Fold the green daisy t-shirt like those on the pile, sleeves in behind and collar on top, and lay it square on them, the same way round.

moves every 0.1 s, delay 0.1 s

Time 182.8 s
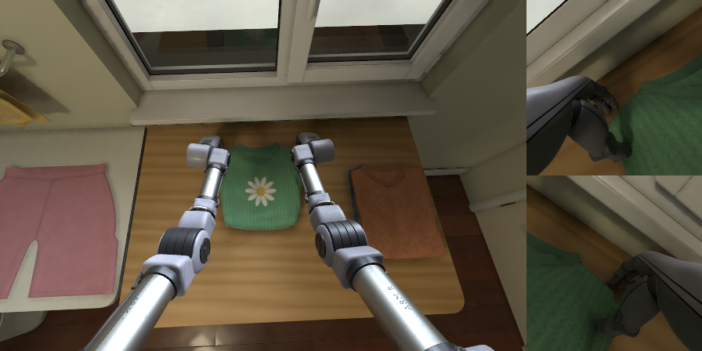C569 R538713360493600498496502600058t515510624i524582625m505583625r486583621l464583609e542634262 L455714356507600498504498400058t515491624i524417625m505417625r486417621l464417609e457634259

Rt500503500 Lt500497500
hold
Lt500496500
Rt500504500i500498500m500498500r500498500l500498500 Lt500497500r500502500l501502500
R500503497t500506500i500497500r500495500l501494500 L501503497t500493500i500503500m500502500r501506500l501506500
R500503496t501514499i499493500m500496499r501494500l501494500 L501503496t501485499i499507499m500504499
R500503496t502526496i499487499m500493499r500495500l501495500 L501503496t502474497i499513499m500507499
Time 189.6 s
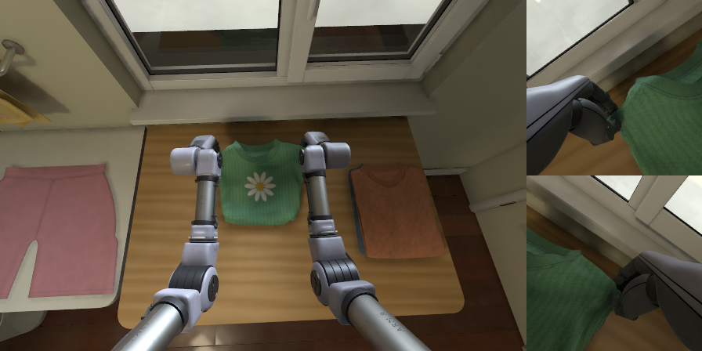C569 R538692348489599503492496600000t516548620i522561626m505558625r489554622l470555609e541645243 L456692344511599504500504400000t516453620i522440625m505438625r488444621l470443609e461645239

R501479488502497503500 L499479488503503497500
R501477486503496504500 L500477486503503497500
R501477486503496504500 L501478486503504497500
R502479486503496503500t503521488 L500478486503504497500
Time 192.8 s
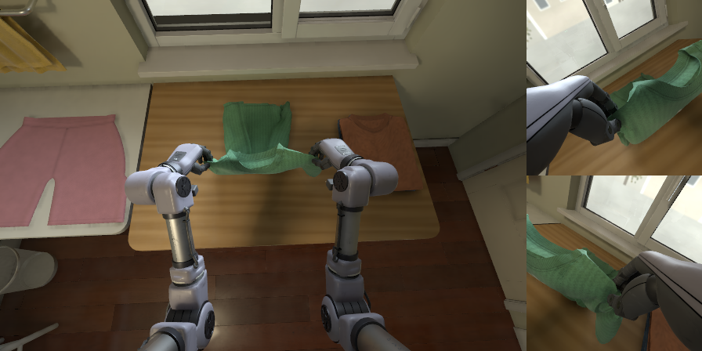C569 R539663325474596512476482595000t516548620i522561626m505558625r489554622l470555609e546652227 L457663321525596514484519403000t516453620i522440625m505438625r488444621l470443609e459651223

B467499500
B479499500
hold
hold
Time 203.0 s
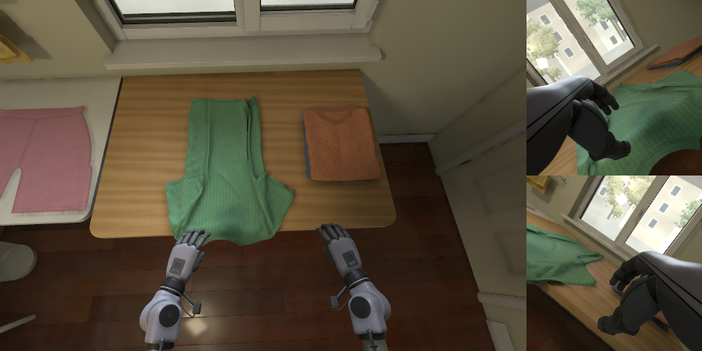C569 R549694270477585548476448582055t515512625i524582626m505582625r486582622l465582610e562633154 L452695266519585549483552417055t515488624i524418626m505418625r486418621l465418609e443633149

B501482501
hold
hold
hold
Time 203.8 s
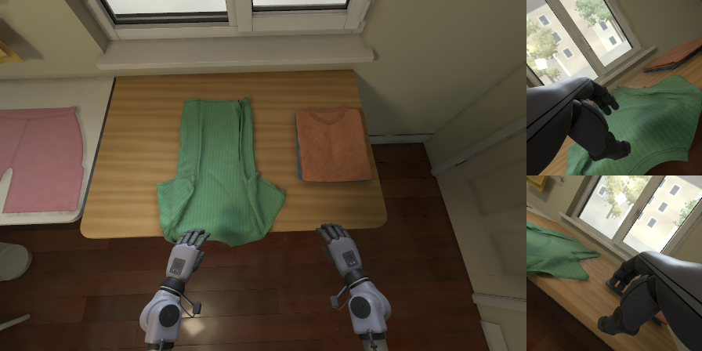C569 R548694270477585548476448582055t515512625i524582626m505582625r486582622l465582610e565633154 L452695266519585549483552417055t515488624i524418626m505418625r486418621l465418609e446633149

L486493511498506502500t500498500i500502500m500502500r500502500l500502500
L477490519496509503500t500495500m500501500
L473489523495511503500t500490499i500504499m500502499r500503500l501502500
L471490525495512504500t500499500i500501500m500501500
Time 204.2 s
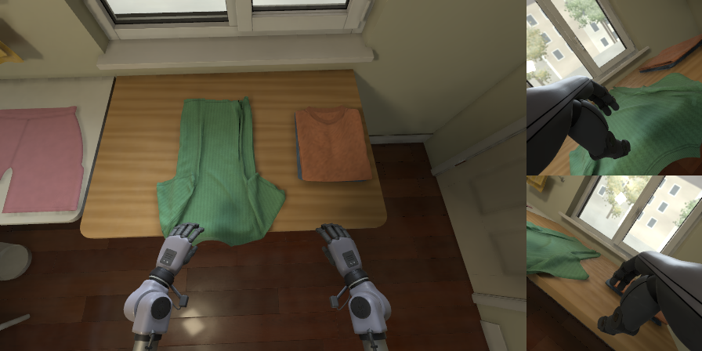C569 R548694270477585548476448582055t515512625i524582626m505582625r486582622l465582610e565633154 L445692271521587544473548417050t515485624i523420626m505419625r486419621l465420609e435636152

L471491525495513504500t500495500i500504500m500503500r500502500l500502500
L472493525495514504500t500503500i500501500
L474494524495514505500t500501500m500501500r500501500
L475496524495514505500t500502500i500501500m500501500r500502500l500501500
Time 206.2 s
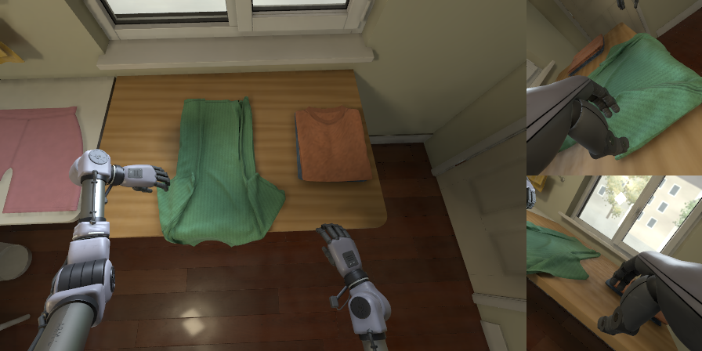C569 R548694270477585548476448582055t515512625i524582626m505582625r486582622l465582610e565633154 L403702316505600502401506484043t515482624i523424625m505424625r487423622l466423609e407636241

L495515510499509505500
L497509504499505504500
hold
L499502499
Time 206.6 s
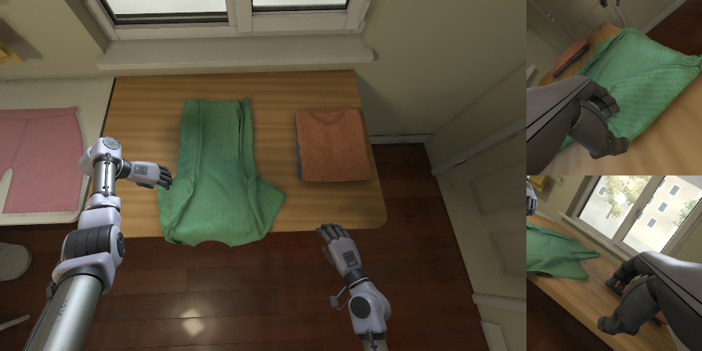C569 R548694270477585548476448582055t515512625i524582626m505582625r486582622l465582610e565633154 L402707319500600500400500496043t515482624i523424625m505424625r487423622l466423609e413627258

L499501499500500500500
hold
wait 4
L499500500
hold
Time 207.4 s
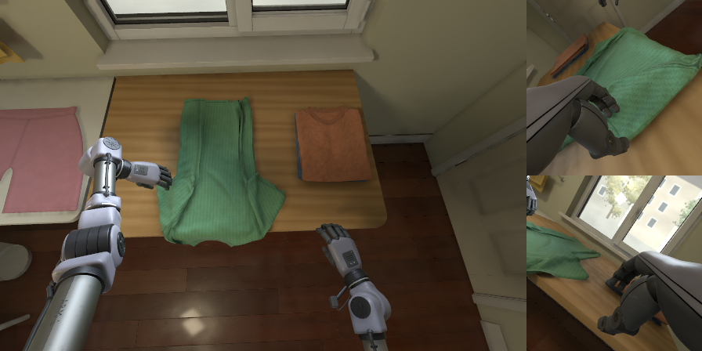C569 R548694270477585548476448582055t515512625i524582626m505582625r486582622l465582610e565633154 L402707319500600500400500496043t515482624i523424625m505424625r487423622l466423609e413627258

hold
hold
R500502500 L500502500e500502500
R500507500e500507500 L500507500e500508500
R500512500e500513500 L500512500e500513500
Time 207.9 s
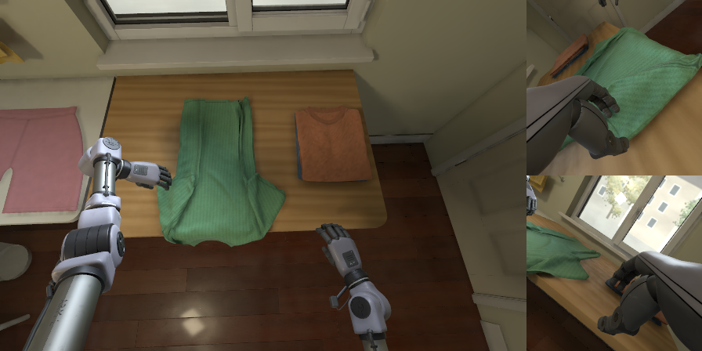C569 R548695270477585548476448582055t515512625i524582626m505582625r486582622l465582610e565633154 L401707319500600500400500496043t515482624i523424625m505424625r487423622l466423609e413627258

R500512500e500513500 L500512500e500513500
R500507500 L500507501e500507500
Le500502500
hold
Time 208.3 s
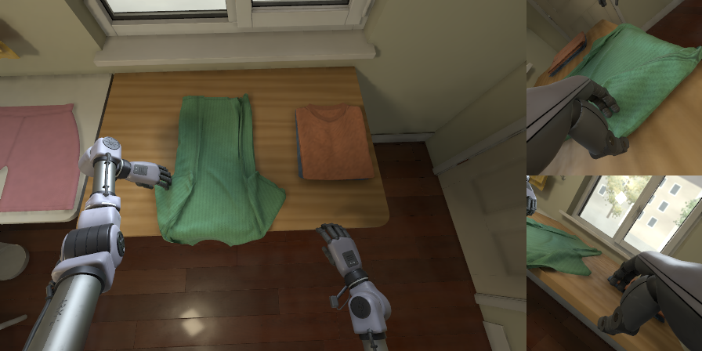C569 R548694270477585548476448582055t515512625i524582626m505582625r486582622l465582610e565634154 L401707319500600500400500496043t515482624i523424625m505424625r487423622l466423609e413627258

hold
hold
R500500500 L499501499
L497503500
L496504500
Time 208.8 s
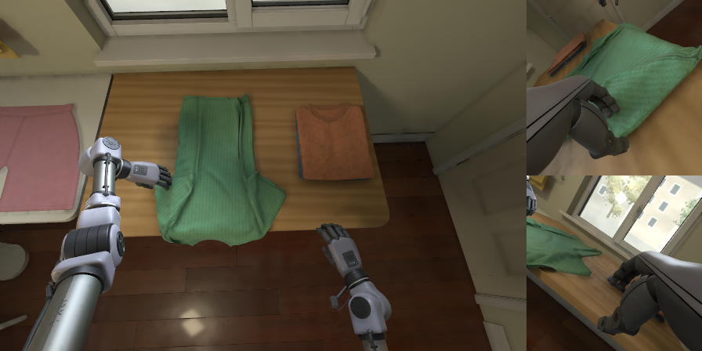C569 R548694270477585548476448582055t515512625i524582626m505582625r486582622l465582610e565633154 L401707319500600500400500496043t515482624i523424625m505424625r487423622l466423609e413627258

L498503500
L500503500
L500503499
L500502501
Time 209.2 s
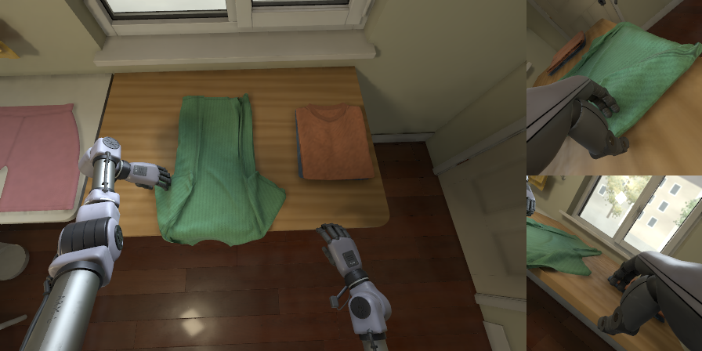C569 R548694270477585548476448582055t515512625i524582626m505582625r486582622l465582610e565633154 L400709319500600500400500496043t515482624i523424625m505424625r487423622l466423609e413624261

L500503500
L500503500
hold
hold
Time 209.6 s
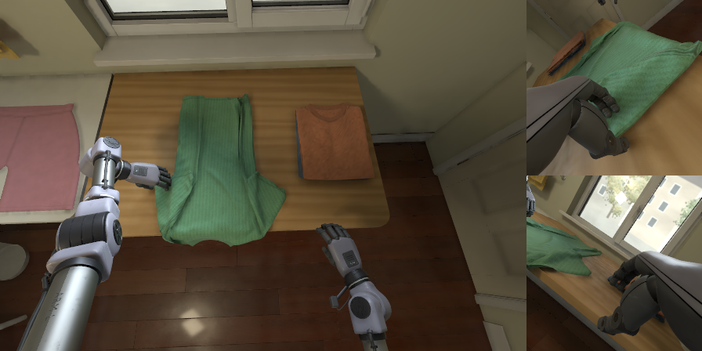C569 R548694270477585548476448582055t515512625i524582626m505582625r486582622l465582610e565633154 L400709319500600500400500496043t515482624i523424625m505424625r487423622l466423609e413622263

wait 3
Lr500503500l501503500
Lt500493499i500503500m500501500r501506500l501505500
Lt500499500i500501500r500501500l500501500
Lt500496500i500502500r500502500l500501500
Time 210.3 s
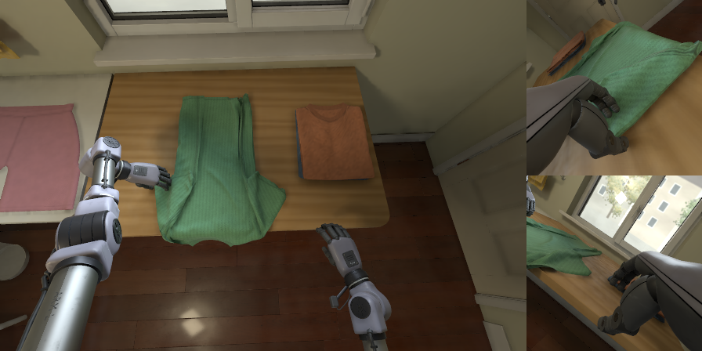C569 R548694270477585548476448582055t515512625i524582626m505582625r486582622l465582610e565633154 L400709319500600500400500496039t515479624i523424625m505425625r487427622l466427609e413621264

L500503499t501489498i499507499m500504500r500503500l501503500
Lt500501500i500500501m500499500r500500501l500499500
Lt500493499i500505500m500502500r500502500l500502500
L500502499t501486496i499509498m500505499r500503500l501503500
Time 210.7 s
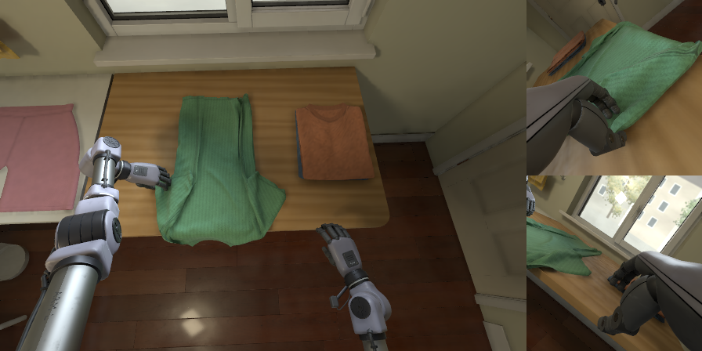C569 R548694270477585548476448582055t515512625i524582626m505582625r486582622l465582610e565633154 L400709319501600500400501496031t516473623i523427625m505427625r487429622l467428609e413621264

Lt502473491i499516496m500509498
Lt503473490i499517496m500510498r500504500l501504500
Lt502481493i499513497m500508499r500504500l501504500
L500501500t501491497m500506499r500505500l501505500
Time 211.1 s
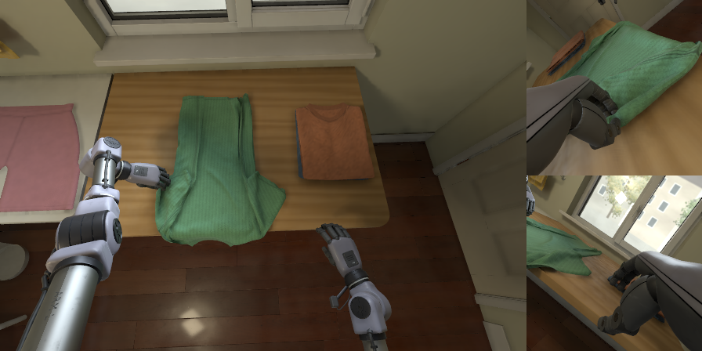C569 R548694270477585548476448582055t515512625i524582626m505582625r486582622l465582610e565633154 L400709319500600500400500496000t517452617i522439623m505435623r487432622l467432609e413621264

L500502500t500496499i499508498m500504500r500505500l501505500
Lt500501501i500505499m500502500r500505500l501505500
Lt499505503i500503500m500501501
Lt499508504i500501500r500503500
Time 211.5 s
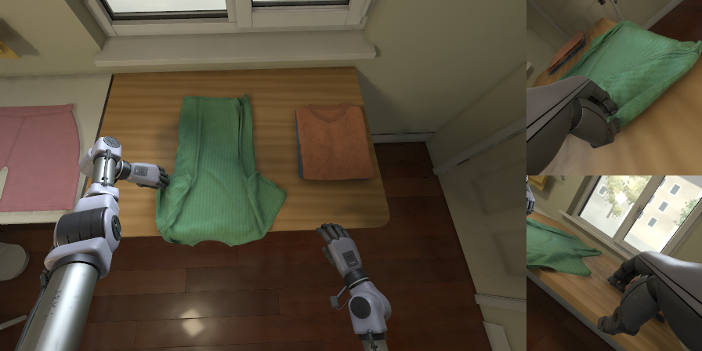C569 R548694270477585548476448582055t515512625i524582626m505582625r486582622l465582610e565633154 L400709319500600500400500496000t517453618i522439624m505437623r488438622l469438609e413620265

Lm500500501r500501500
Lt499508503i500498501m500499501r500499500l500499500
Lt499509503i500498502m500500502r500498500l500498500
Lt500503501i500497501m500498501r500501500l500501500
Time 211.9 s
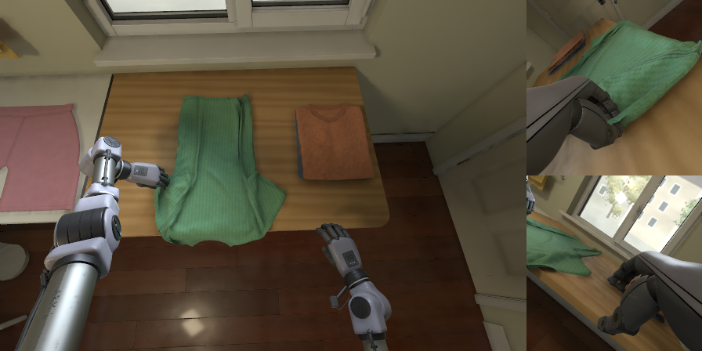C569 R548694270477585548476448582055t515512625i524582626m505582625r486582622l465582610e565633154 L400709319500600500400500496006t516460622i522440624m505438624r488440622l469439609e413620265

L500502499t501493498i500501500m500501500
Lt502486496i500504499m500502500r500503500l501503500
L501501499t502480493i499508498m500505499
L500501498t503478489i499511496m500506498
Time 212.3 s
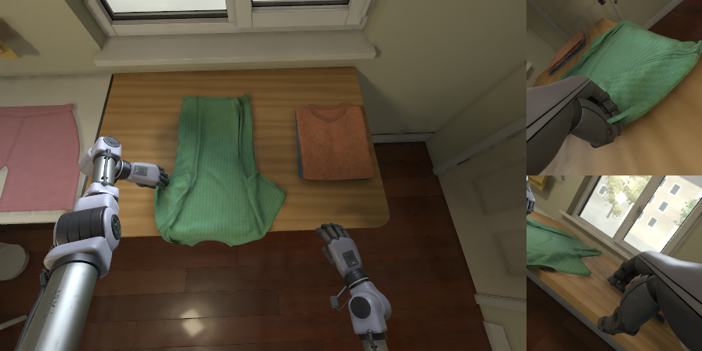C569 R548694270477585548476448582055t515512625i524582626m505582625r486582622l465582610e565633154 L400709319500600500400500496001t516456621i522441624m505440624r488441622l469440609e413619265

L500502498t503477488i499513495m500507497r500501500l500501500
Lm500507497r500502500l500501500
Lt503477488i499514495l500501500
Lm500507498l500501500
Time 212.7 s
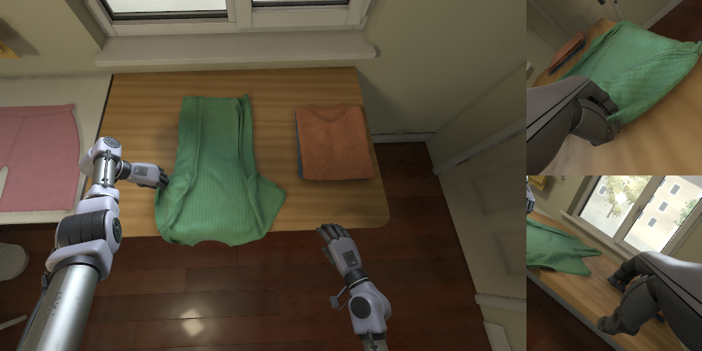C569 R548694270477585548476448582055t515512625i524582626m505582625r486582622l465582610e565633154 L400709319500600500400500496000t516455621i522441624m505441624r488443622l470441609e413621264

L501503499t503476487i499515494r500501500l500501500
L501503499i499516494m500508497l500502500
Lr500501500
L501502499
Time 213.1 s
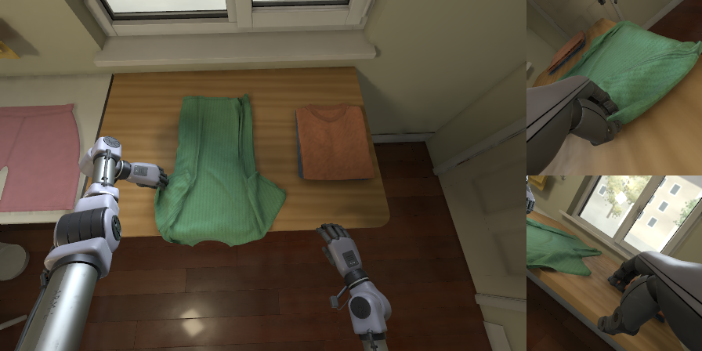C569 R548694270477585548476448582055t515512625i524582626m505582625r486582622l465582610e565633154 L400709319500600500400500496000t516455621i522441624m505442624r488444622l470443609e413620265

hold
Lt503475487
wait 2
L501496500i499517493m500508497r500501500l500501500
L503490499t503475486
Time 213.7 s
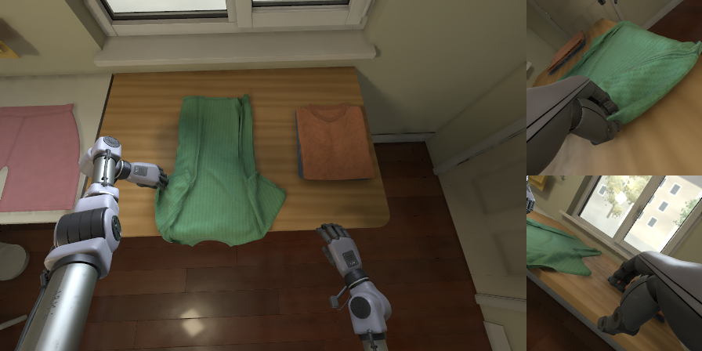C569 R548694270477585548476448582055t515512625i524582626m505582625r486582622l465582610e565633154 L400709319500600500400500496000t516454622i522440625m505442624r488445622l470444609e413620265

L506484496
L508478496
L510476496
L511478496
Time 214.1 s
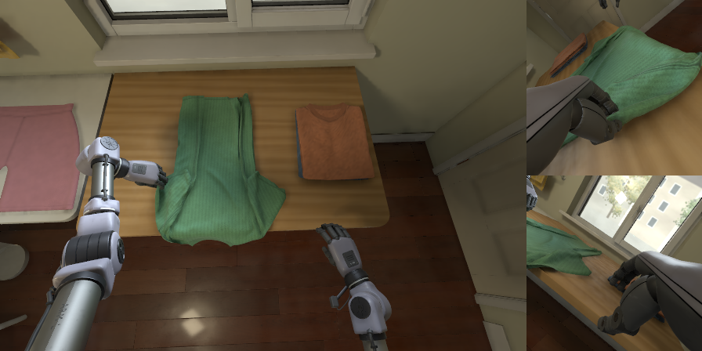C569 R548694270477585548476448582055t515512625i524582626m505582625r486582622l465582610e565633154 L402703319500600500400500496000t516454622i522440625m505442624r489445622l470445609e412630253

L513479496
L514480496500500499500
L516480495500500497500
L517481494500500496500
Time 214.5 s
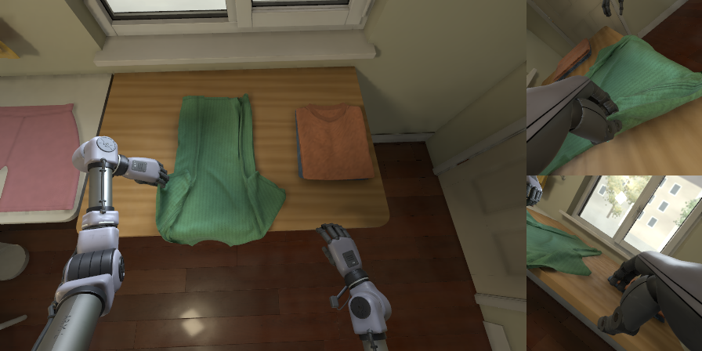C569 R548694270477585548476448582055t515512625i524582626m505582625r486582622l465582610e565633154 L407694317500600500400500496000t516454622i522440625m505442624r489445622l470445609e411635245

L518482493500501496500
L520483494500501495500
L521485494500501495500
L522487493500501496500
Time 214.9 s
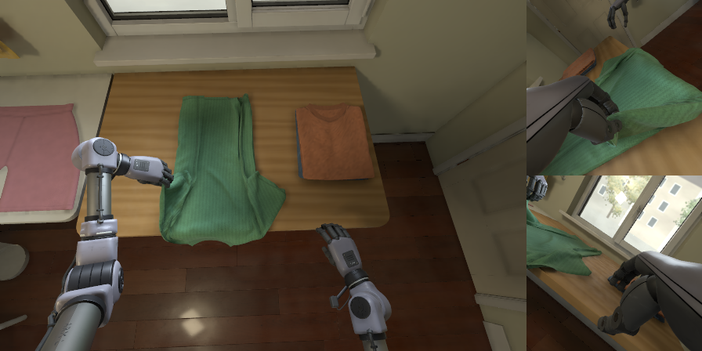C569 R548694270477585548476448582055t515512625i524582626m505582625r486582622l465582610e565633154 L415686314505600501400505497000t516454622i522440625m505442624r489446622l470445609e410638240

L522491493500502497500
L522495493
L523498494500502499500
L524501494500502499500
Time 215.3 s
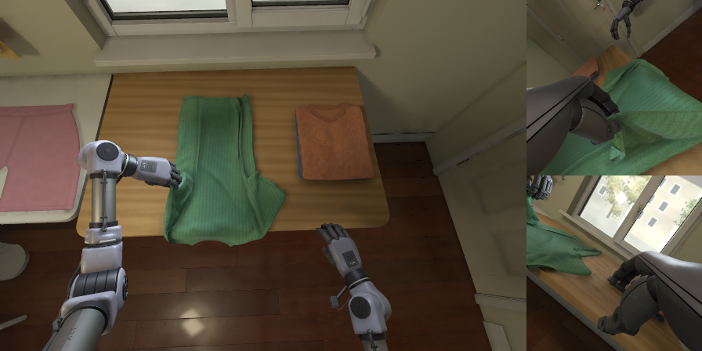C569 R548694270477585548476448582055t515512625i524582626m505582625r486582622l465582610e565633154 L425682311509600501400509499000t516454622i522440625m505442624r489446622l470445609e413641236

L525504494499503500500
L524505493499504501500
L525506493500504501500
L525508493500504501500
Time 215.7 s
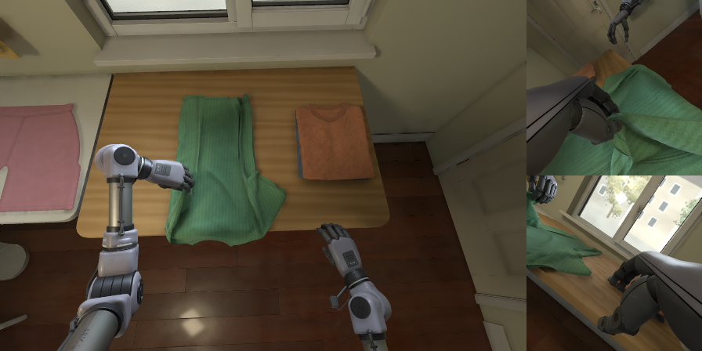C569 R548694270477585548476448582055t515512625i524582626m505582625r486582622l465582610e565633154 L435683309509600500400509503000t516454622i522440625m505442624r489446622l470445609e420644235

L525509493500505501500
L525509494500505501500
L523509495500505501500
L522510494500505501500
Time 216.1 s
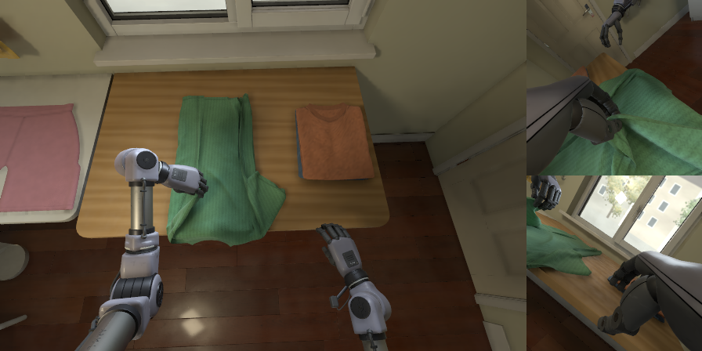C569 R548694270477585548476448582055t515512625i524582626m505582625r486582622l465582610e565633154 L445686306508600499401508510000t516454622i522440625m505443624r489446622l470445609e431647234

L520512494500505501500
L519514495500505502500
L519516495500505502500
L519518495501505501500
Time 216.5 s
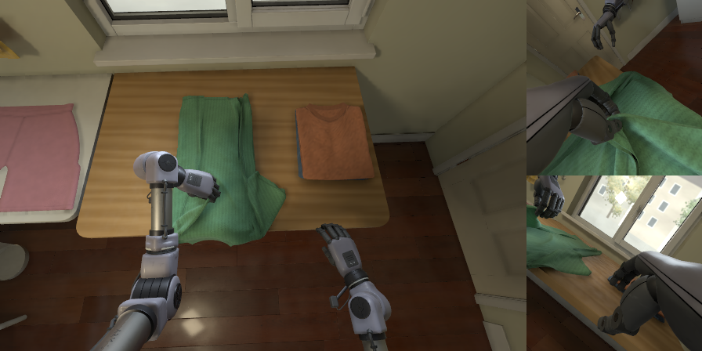C569 R548694270477585548476448582055t515512625i524582626m505582625r486582622l465582610e565633154 L454691304506600499402506517000t516454622i522440625m505442624r489446622l470445609e441649234

L517520495501505501500
L515520496500505501500
L513517497500504501500
L509512498500503501500
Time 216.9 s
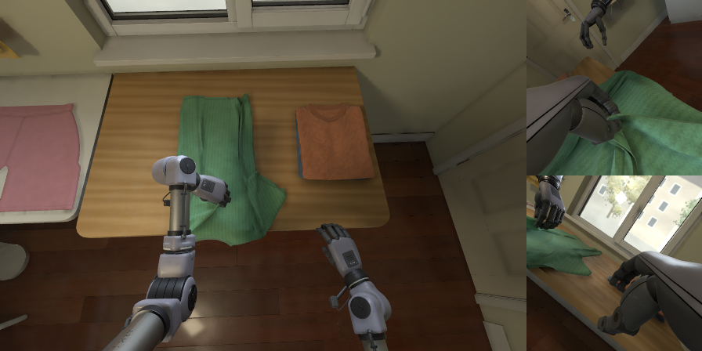C569 R548694270477585548476448582055t515512625i524582626m505582625r486582622l465582610e565633154 L461699302504600499403504524000t516454622i522440625m505442624r489446622l470445609e449649233

L505507498
hold
hold
hold
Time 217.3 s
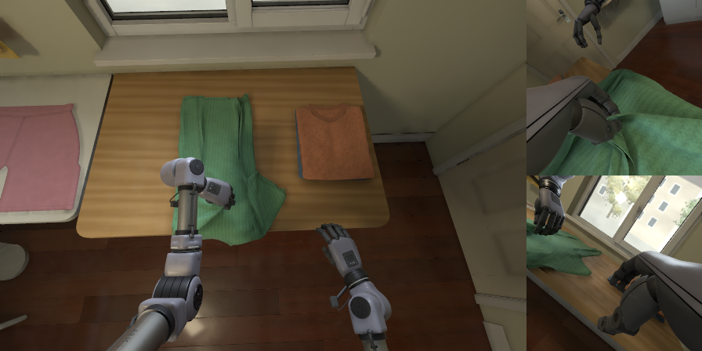C569 R548694270477585548476448582055t515512625i524582626m505582625r486582622l465582610e565633154 L464703301503600499404504527000t516454622i522440625m505442624r489446622l470445609e452649234

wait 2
L502504500
L503507499
L504507499t502483492i499514495m500505498r500499500l500499500
L504504499t500499499i499506499m500501500r500496500l499496500
L505501499t499514503i500498501m500495501r499492500l498492500
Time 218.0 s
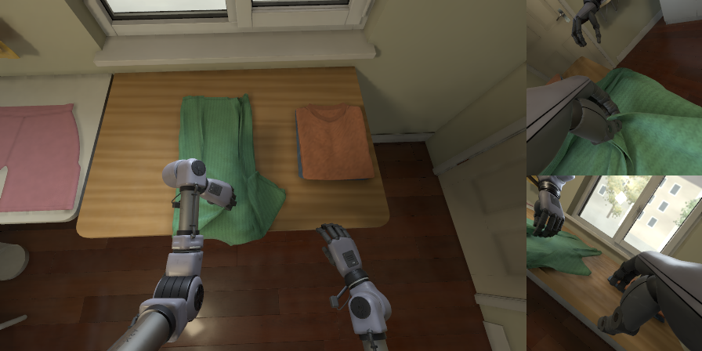C569 R548694270477585548476448582055t515512625i524582626m505582625r486582622l465582610e565633154 L465705301503600499404504527000t516454622i522440625m505442624r489445622l470444609e452649234

L506500498t499512503i500500501m500498501r500496500l499496500
L507500497t499515503i500495501m500495501r500495500l499495500
L507499497t499505501i500499500m500499500r500499500l500499500
L509498497t500504500i500496500m500496500r500496500l499496500
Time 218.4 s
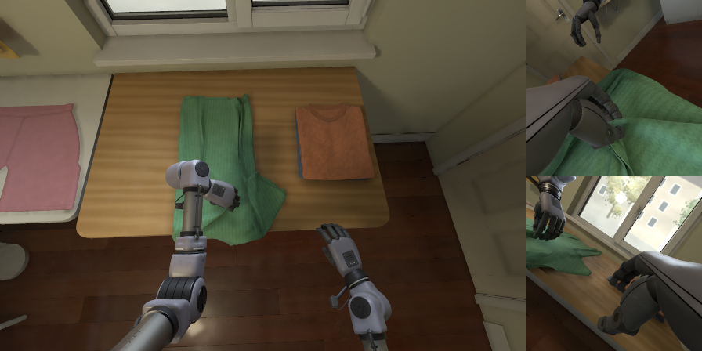C569 R548694270477585548476448582055t515512625i524582626m505582625r486582622l465582610e565633154 L467705300503600499404504527012t515467625i522439626m505439626r488439622l469438609e454649233

L509496497t500505500i501494500m500494500r499494500l499494500
L508492497t500508500i501491500m500491500r499491500l498492500
L505487498500499500500t500511500i501489500m500490500r499490500l498490500
L500480498500495500500m500492500r499491500l498492500
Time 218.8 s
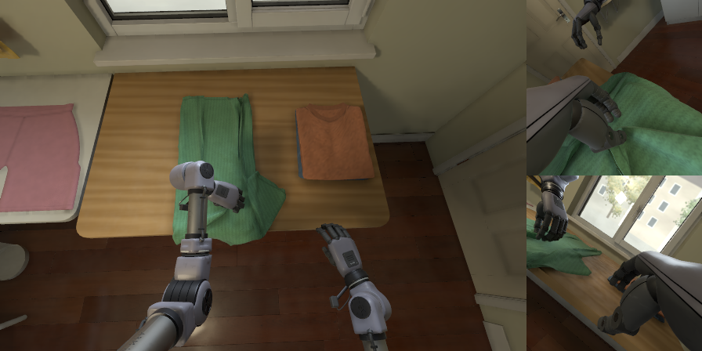C569 R548694270477585548476448582055t515512625i524582626m505582625r486582622l465582610e565633154 L470703299503600499404503527026t515473625i522433626m505432625r487433622l467432609e458649231

L494474499500491500500
L486468499500487500500
L479466499500484500500
L469467499500483500500
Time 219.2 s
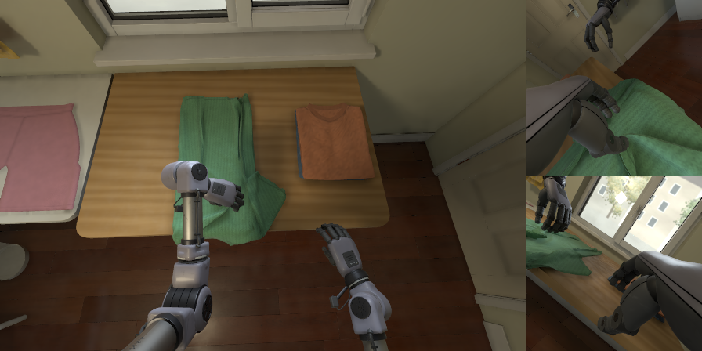C569 R548694270477585548476448582055t515512625i524582626m505582625r486582622l465582610e565633154 L468693298503600500401503515041t515481625i523425626m505425626r487424622l466424609e457650228

L465472499500485500500
L474482499500490500500
hold
hold
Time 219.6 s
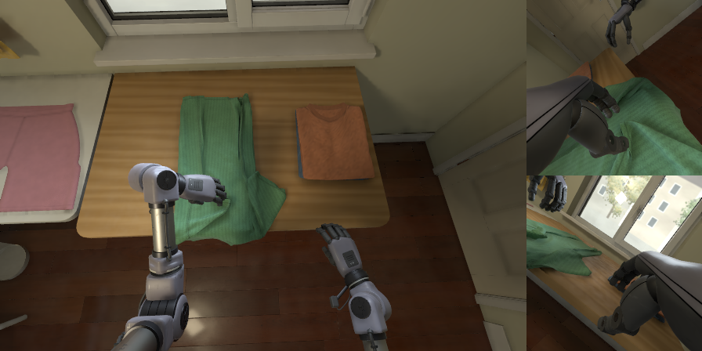C569 R548694270477585548476448582055t515512625i524582626m505582625r486582622l465582610e565633154 L456681298503600501400503494041t515481625i523425626m505425626r487424622l466424609e443652223

hold
hold
hold
L500500500 B500502500
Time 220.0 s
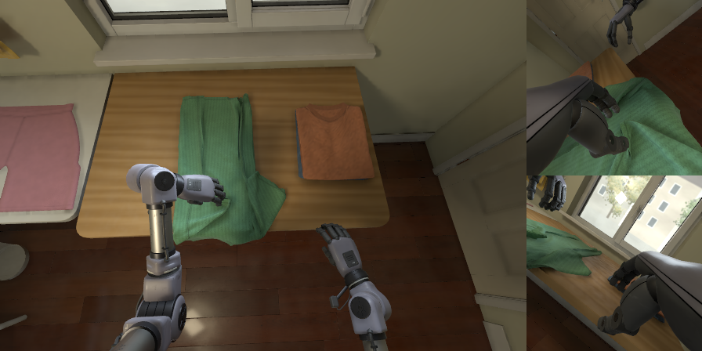C569 R548694270477585548476448582055t515512625i524582626m505582625r486582622l465582610e565633154 L456681298503600501400503494041t515481625i523425626m505425626r487424622l466424609e443652223

B501510500
B503521500
B504532499
L497499501 B505542499
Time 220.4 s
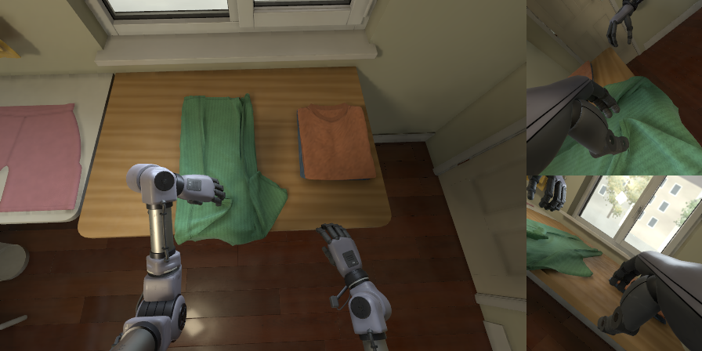C569 R549694270477585548476448582055t515512625i524582626m505582625r486582622l465582610e565633154 L456681298503600501400503494041t515481625i523425626m505425626r487424622l466424609e442652223

B506551499
B507558499
B508564498
B508567498
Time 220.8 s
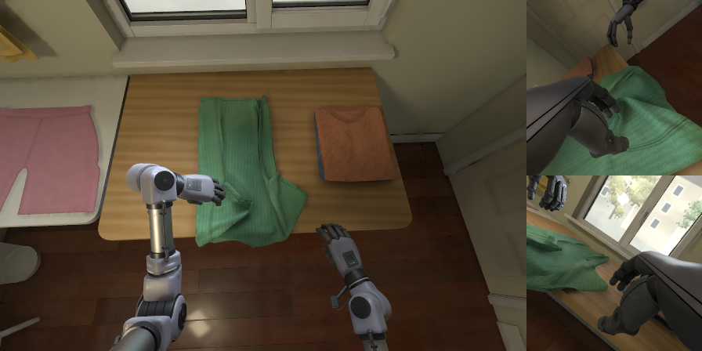C569 R548694270477585548476448582055t515512625i524582626m505582625r486582622l465582610e565633154 L456681298503600501400503494041t515481625i523425626m505425626r487424622l466424609e442652223

B508569499
B508569499
B508567499
B508563498
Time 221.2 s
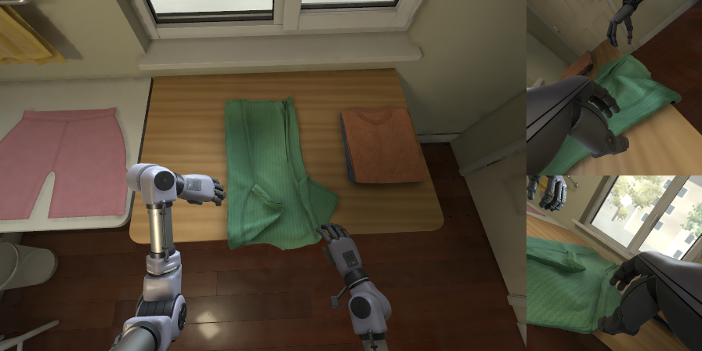C569 R548694270477585548476448582055t515512625i524582626m505582625r486582622l465582610e565633154 L456681298503600501400503494041t515481625i523425626m505425626r487424622l466424609e443652223

B507557499
B506550499
B505541499
B504531499
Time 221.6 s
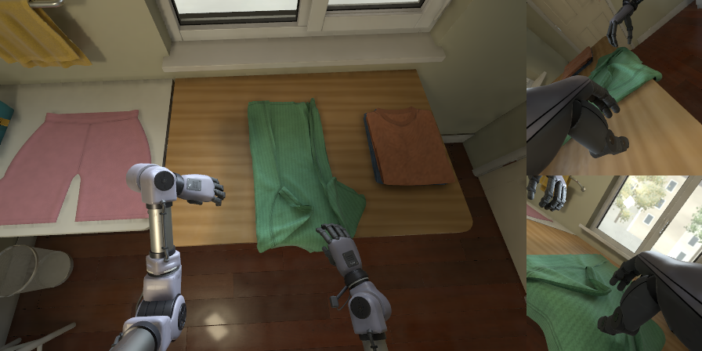C569 R548694270477585548476448582055t515512625i524582626m505582625r486582622l465582610e565633154 L456681298503600501400503494041t515481625i523425626m505425626r487424622l466424609e443652223

B502520500
B501509500
hold
hold
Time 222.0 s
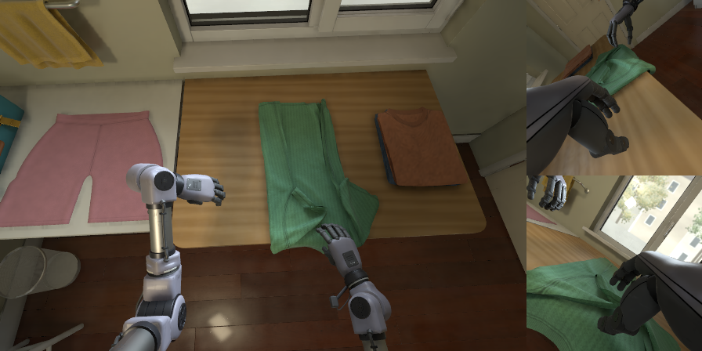C569 R548694270477585548476448582055t515512625i524582626m505582625r486582622l465582610e565633154 L456681298503600501400503494041t515481625i523425626m505425626r487424622l466424609e443652223

hold
hold
hold
hold
